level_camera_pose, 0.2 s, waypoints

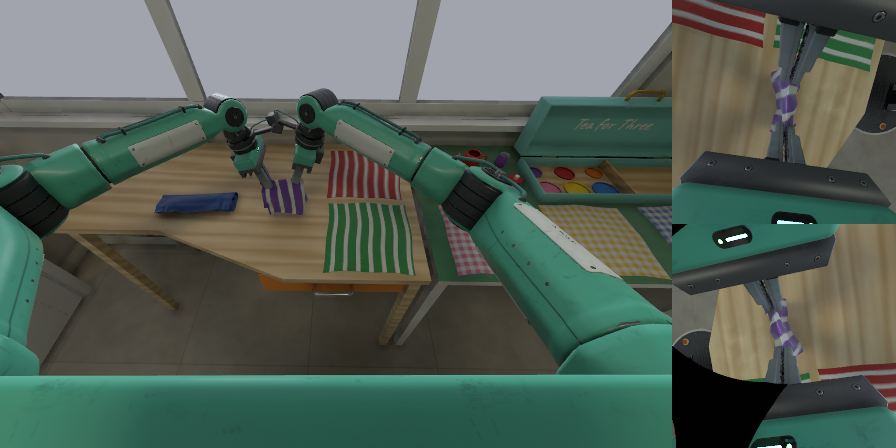R -108 501 547, -34 94 -1, 0 1 100, 3. L -187 514 542, 25 97 0, 0 0 -100, 4. Base. Head 0 52. Camera 1395, 0 79 61, 100 0 0
R473625387466594499500501600003 L453628385525597500500500400004 B500500500 E500500

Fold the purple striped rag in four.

R472627387466594499500501600001 L453630386524597500501500400001
